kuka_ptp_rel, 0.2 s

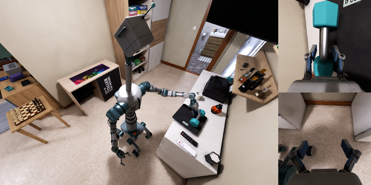R joints -22 -9 37 88 70 -39 92, 247 -362 447, 73 6 -68, 9 -100 0, 96. L joints 42 43 -5 81 69 -74 74, 649 407 871, 63 -42 -66, -69 10 -72, 48. Torso joints 266. Base. Camera 480 -432 1789, -43 56 -71, 79 61 0

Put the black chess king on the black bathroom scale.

L: PTP_REL {A1 -3.09, A2 2.85, A3 3.77, A4 5.28, A5 1.79, A6 -1.69, A7 5.12}
